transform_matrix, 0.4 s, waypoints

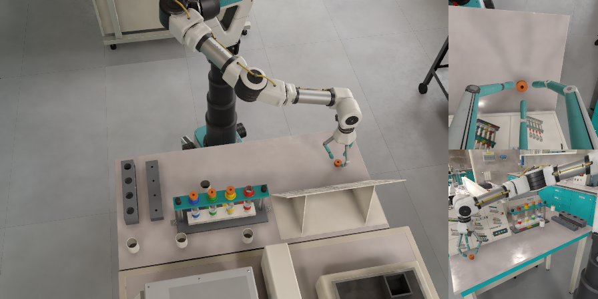R 596 249 51, 6 8 -99, 70 70 10, 46, tips 0 -30 199, 26 15 199, -25 15 199. Base. Camera 1296 -630 1624, -50 25 -83, 44 90 1
matrix: -0.708 0.703 0.064 0.596 0.706 0.704 0.077 0.249 0.009 0.100 -0.995 0.051; gripper: 0.046; thumb: 0.000 -0.030 0.199; index: 0.026 0.015 0.199; middle: -0.025 0.015 0.199
base: 0.000 0.000 0.000

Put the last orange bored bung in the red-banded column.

matrix: -0.708 0.704 0.060 0.596 0.706 0.703 0.079 0.247 0.013 0.098 -0.995 0.022; gripper: 0.047
